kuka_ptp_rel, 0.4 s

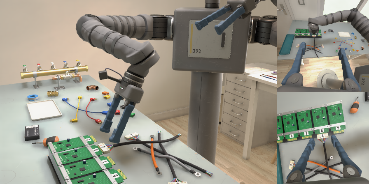R joints 96 39 -104 95 -145 106 75, 626 -278 98, 29 -34 -90, -77 -64 0, 63. L joints 84 36 -41 143 -127 96 15, 357 -9 394, 41 -74 -54, -88 -48 0, 124. Camera 1397 -12 496, -93 -21 -31, -23 97 0

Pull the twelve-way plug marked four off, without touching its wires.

R: PTP_REL {A1 -3.13, A2 0.02, A3 0.07, A4 -2.78, A5 -0.69, A6 -3.56, A7 -0.15}
